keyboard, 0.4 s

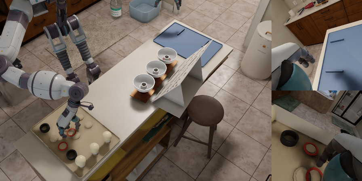R -352 1239 722, 3 100 -4, -75 -1 -66, 36, tips 21 19 153, 22 96 155, 9 54 93. L 223 1072 1639, 0 100 0, -99 0 14, 119, tips 22 22 148, 30 -138 149, 6 -138 150. Camera 1267, 0 78 63, 100 0 0

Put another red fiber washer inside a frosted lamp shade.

R> f2 x16 thumb 0 6 0 index 0 -4 0
